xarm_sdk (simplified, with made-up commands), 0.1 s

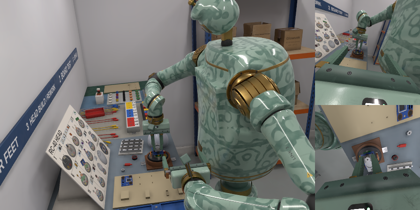R 300 -145 93, 0 1 -100, 100 -7 0, 22. L 243 144 208, 2 -100 -1, -100 -2 0, 110. Base. Camera 380 923 718, -8 -92 -37, -99 11 -7
right.set_servo_cartesian([300.5, -144.7, 93.2, -180.0, -0.5, 85.9])
right.set_gripper_position(167)
left.set_servo_cartesian([243.3, 143.7, 208.2, -152.0, -89.6, -117.0])
left.set_gripper_position(850)
base.move(0.0, 0.0, 0.0)

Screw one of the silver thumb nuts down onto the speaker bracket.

right.set_servo_cartesian([300.5, -144.6, 92.9, -180.0, -0.4, 85.9])
right.set_gripper_position(221)
left.set_servo_cartesian([243.3, 143.7, 208.1, -135.9, -89.6, -132.9])
